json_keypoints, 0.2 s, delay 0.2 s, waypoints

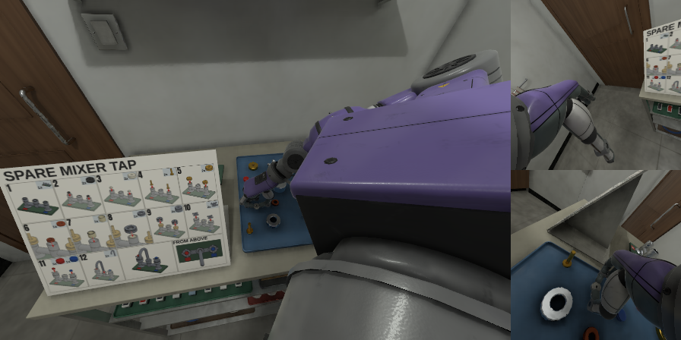R 288 -357 19, 0 0 -100, 84 55 0, 6, tips 18 32 106, 18 61 108, 6 44 65, -10 41 59. L 401 291 319, 0 0 -100, -100 0 0, 96, tips 15 12 123, 21 -106 124, 4 -106 125, -13 -107 122. Base. Head -60 43. Camera 123 -72 485, 37 -64 -68, -86 -51 0
{"right": {"points": [287.7, -356.9, 138.5, 277.0, -364.1, 18.5, 298.6, -350.0, 18.5], "thumb": [17.6, 31.7, 106.3], "index": [18.2, 61.1, 107.9], "middle": [6.1, 43.8, 65.4], "ring": [-9.7, 41.4, 58.8]}, "left": {"points": [401.3, 291.0, 439.1, 343.5, 290.6, 319.1, 459.5, 290.7, 319.2], "thumb": [15.1, 12.0, 123.1], "index": [21.1, -105.7, 124.2], "middle": [4.0, -106.2, 125.3], "ring": [-12.5, -106.9, 121.5]}, "base": [0.0, 0.0, 0.000], "head": [-1.038, 0.742]}

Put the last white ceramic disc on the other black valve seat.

{"right": {"points": [344.8, -369.4, 198.3, 334.3, -374.0, 78.3, 355.5, -365.5, 78.3], "thumb": [17.5, 33.4, 104.7], "index": [18.1, 57.2, 106.4], "middle": [6.1, 43.8, 65.3], "ring": [-9.6, 41.5, 58.8]}, "left": {"points": [401.6, 291.0, 439.4, 343.5, 290.9, 319.4, 459.5, 290.9, 319.3]}, "base": [0.1, 0.1, 0.000], "head": [-1.037, 0.742]}
